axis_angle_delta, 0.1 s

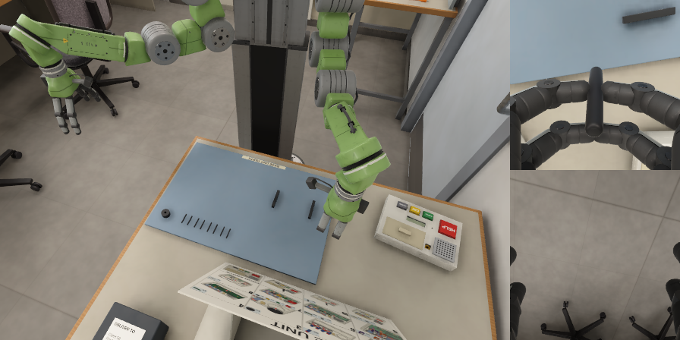R 336 -522 947, 0 0 -100, 99 11 0, 126, tips 18 -74 147, 18 74 147, -18 74 147, -18 -74 147. L 550 265 902, 0 -1 -100, -94 35 -1, 5, tips 18 10 130, 18 -11 131, -18 -5 128, -18 5 129. Base. Camera 922 140 1579, -59 -12 -80, -19 98 0

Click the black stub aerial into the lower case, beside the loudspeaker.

right position: 0.0 0.0 0.0; rotation: -0.88 0.46 -0.04 0.1; middle: 0.0 0.0 0.0
left position: -0.3 6.1 0.0; rotation: 0.38 0.30 0.87 1.1; gripper: 0.0; thumb: 0.0 -1.5 -1.1; index: 0.0 2.5 -1.8; middle: 0.0 2.0 -1.5; ring: 0.0 -2.0 -1.5
base: 0.0 0.0 0.0
